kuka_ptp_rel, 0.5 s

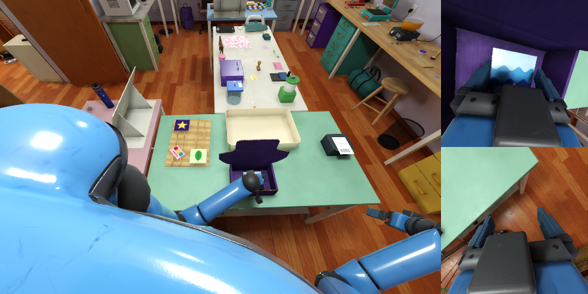R joints 38 11 111 15 -101 -32, 488 -460 174, 42 0 -91, 0 -100 0, 94. L joints -32 -4 102 -15 -73 67, 471 42 37, 49 0 -87, 48 -83 28, 94. Torso joints 704. Base. Head 28 56. Camera 93 33 838, 49 26 -83, 47 -88 0

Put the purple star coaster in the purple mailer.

L: PTP_REL {A1 1.08, A2 -1.23, A3 8.45, A4 0.92, A5 -6.71, A6 -2.96}
